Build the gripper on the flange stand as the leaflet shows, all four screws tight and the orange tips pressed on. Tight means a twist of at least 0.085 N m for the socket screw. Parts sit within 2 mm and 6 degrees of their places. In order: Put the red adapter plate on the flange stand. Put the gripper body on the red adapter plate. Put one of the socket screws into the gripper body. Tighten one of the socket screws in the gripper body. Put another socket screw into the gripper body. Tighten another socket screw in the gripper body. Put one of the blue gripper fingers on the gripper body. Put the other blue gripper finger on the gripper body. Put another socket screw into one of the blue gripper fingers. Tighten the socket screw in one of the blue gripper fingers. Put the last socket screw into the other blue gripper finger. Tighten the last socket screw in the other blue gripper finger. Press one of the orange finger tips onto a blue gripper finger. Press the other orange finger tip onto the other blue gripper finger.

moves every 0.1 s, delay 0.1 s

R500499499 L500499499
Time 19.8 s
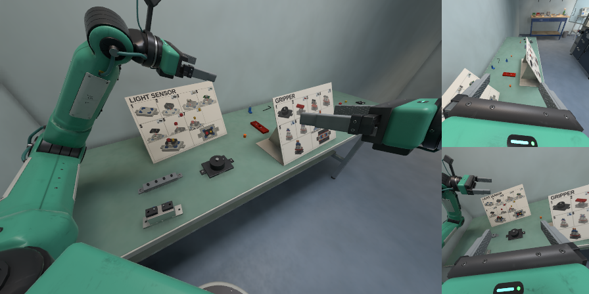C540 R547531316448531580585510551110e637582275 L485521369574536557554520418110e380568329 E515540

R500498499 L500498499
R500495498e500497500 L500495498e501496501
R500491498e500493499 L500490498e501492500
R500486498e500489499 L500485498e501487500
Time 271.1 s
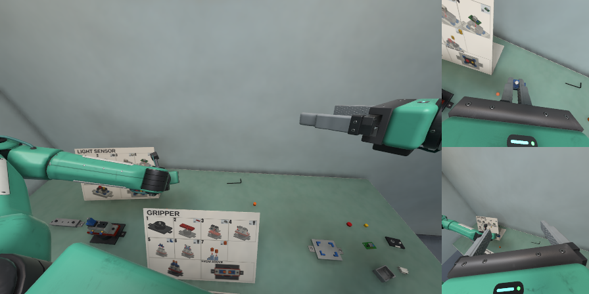C540 R547531316448531580585510551110e638582275 L438635358487577562598500521011e361558310 E515540

B496517556
B497513543
B499508527
hold
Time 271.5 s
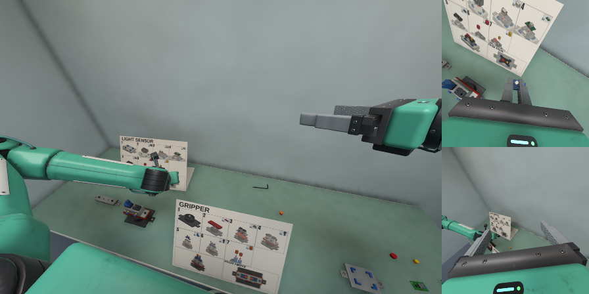C540 R547530316448531580585510551110e639582275 L438635359487577563598500520011e362558310 E515540

hold
hold
hold
hold
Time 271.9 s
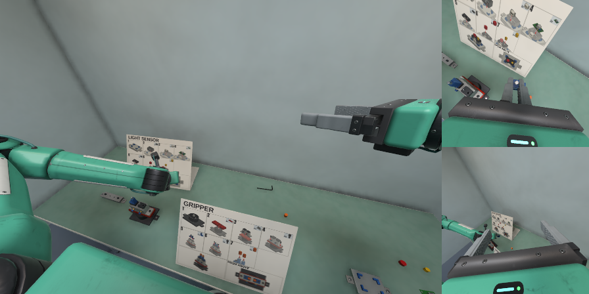C540 R547531316448531580585511551110e637582275 L438635359487577563598501520011e360558311 E515540

hold
hold
hold
hold
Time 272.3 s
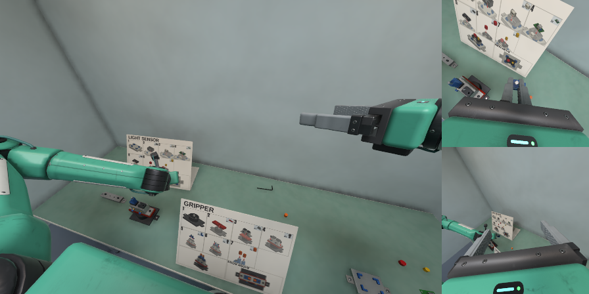C540 R547531316448531580585510551110e638582275 L438635359487577563598500520011e361558311 E515540

hold
L489501494500503500500
L476504490500507500500
L462507484500512499500
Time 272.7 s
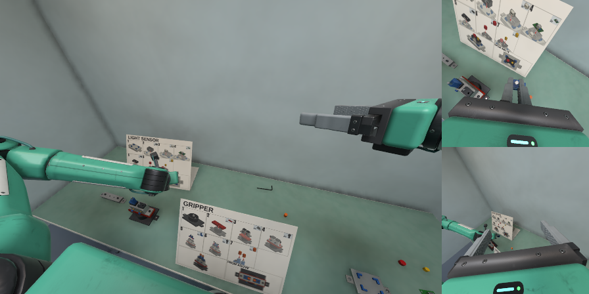C540 R547531316448531580585510551110e637582275 L436636358487577562598501519011e358558308 E515540

L454510481500517499500
L450513479501519500500
L452514480501519500500
L458516482500518500500
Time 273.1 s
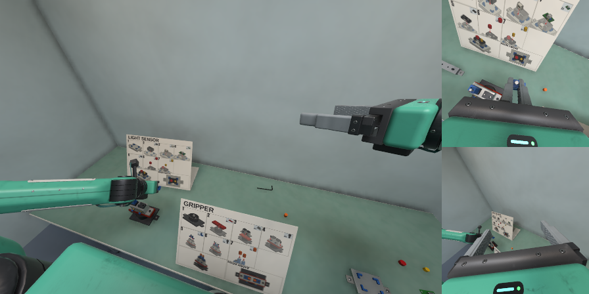C539 R547530316448531580585510551110e638582275 L419640351502577564600500497011e343561276 E515540

L464518485500516500500
L474522489500512500500
L483525493500508500500
L492522496
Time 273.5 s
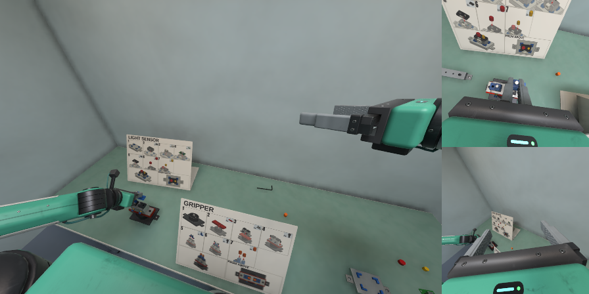C539 R547531316448531580585510551110e637582276 L403648346516577562597501475011e339559253 E515540

L498515497
L501506498
hold
hold
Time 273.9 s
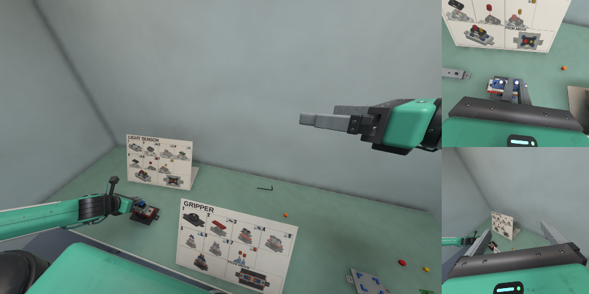C539 R547531316448531580585510551110e638582275 L401655344518577561596501471011e340560254 E515540

hold
hold
L500501499500500499500
L499502500
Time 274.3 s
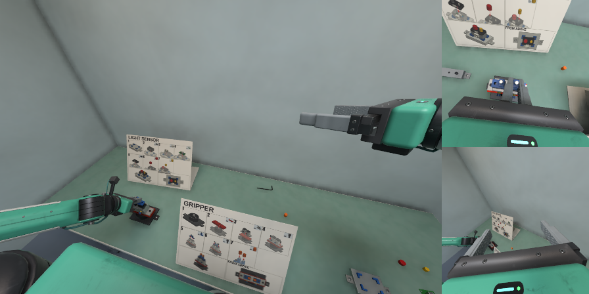C539 R547531316448531580585510551110e637582275 L401655345518577561596500472011e339560255 E515540

L499503499
L500504499
L501504499
L501503499
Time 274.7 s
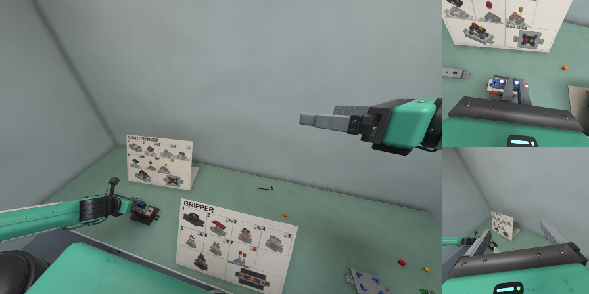C539 R547531316448531580585510551110e637582275 L401657345519577561596500472011e339560255 E515540

L500503499e500504500
L500503498e500506498
L500505498e500505501
L500506498e500504502
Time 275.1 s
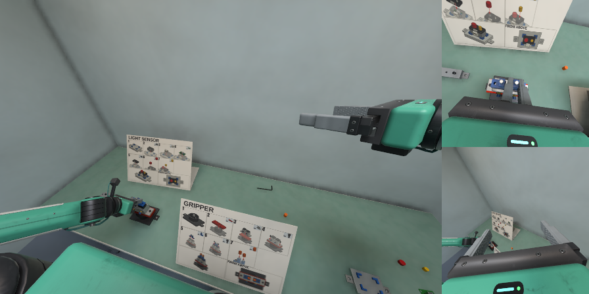C539 R547531316448531580585510551110e637582276 L401658345518576562596500471011e339562255 E515540

L500507498e500504502
hold
hold
hold
